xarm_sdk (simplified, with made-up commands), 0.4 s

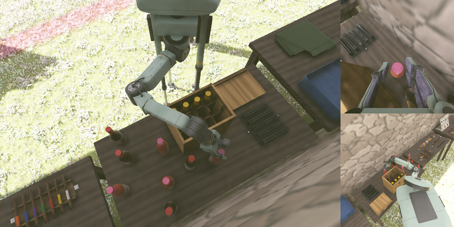R 765 258 992, 11 54 -83, 98 -21 0, 42. Base. Camera 960 98 1860, -38 -10 -92, -12 99 -6
arm.set_servo_cartesian([765.2, 258.0, 991.9, -179.8, -33.7, 77.9])
arm.set_gripper_position(296)
base.move(0.0, 0.0, 0.0)

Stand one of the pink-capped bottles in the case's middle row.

arm.set_servo_cartesian([765.4, 257.7, 972.5, -180.0, -34.2, 78.0])
base.move(0.0, -0.1, 0.0)
